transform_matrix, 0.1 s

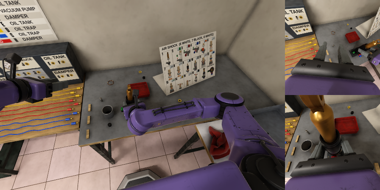R 479 -37 119, 81 7 -58, 9 -100 2, 52. L 516 230 290, 69 -39 -61, -50 -87 0, 39. Base. Camera 122 -15 651, 59 -13 -80, -22 -98 0
right matrix: 0.577 0.092 0.812 0.479 0.067 -0.996 0.066 -0.037 0.814 0.016 -0.581 0.119; gripper: 0.052
left matrix: 0.529 -0.498 0.687 0.516 -0.305 -0.867 -0.394 0.230 0.792 0.000 -0.611 0.290; gripper: 0.039
base: 0.000 0.000 0.000

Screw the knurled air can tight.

right matrix: 0.553 -0.296 0.779 0.482 -0.172 -0.955 -0.241 -0.036 0.815 -0.001 -0.579 0.119; gripper: 0.043
left matrix: 0.529 -0.499 0.686 0.517 -0.305 -0.867 -0.395 0.229 0.792 0.000 -0.611 0.290
